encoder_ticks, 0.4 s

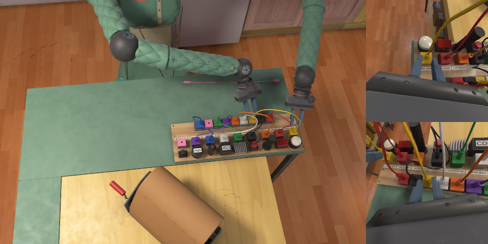R joints 104 -10 -107 82 59 -64 88, 787 418 78, 67 22 -71, 31 -95 0, 23. L joints 113 76 -119 98 84 -37 14, 862 600 79, 70 -15 -69, -20 -98 0, 23. Torso joints 538. Base. Camera 1468 -5 1451, -43 7 -90, 11 99 2
3237,1934,829,2986,2720,1324,3054,23,3329,2912,699,3159,3003,1625,2208,23,538,0,0,2048

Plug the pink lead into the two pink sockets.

3274,1950,850,3032,2767,1298,3038,23,3406,2977,701,3223,3018,1528,2162,23,538,0,0,2048
